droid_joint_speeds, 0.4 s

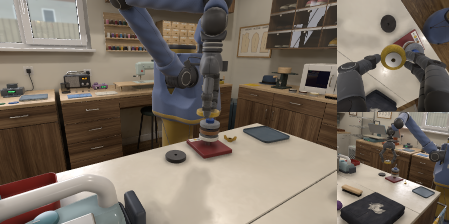R joints -2 133 2 109 -73 39 -3, 566 -619 1069, 1 -1 -100, -49 87 -1, 62, tips 0 -43 176, 15 42 178, -15 42 178. Torso joints 495. Base. Camera 920 -1145 1242, -69 67 -29, 69 72 1

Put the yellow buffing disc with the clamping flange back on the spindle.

[0.13, 0.00, 0.14, 0.30, -0.02, 0.04, 0.29, 0.69, 0.000, 0.000, 0.000, 0.000, 0.000, 0.000, 0.000, 0.000, 0.000, 0.000, 0.000, 0.000, 0.000]
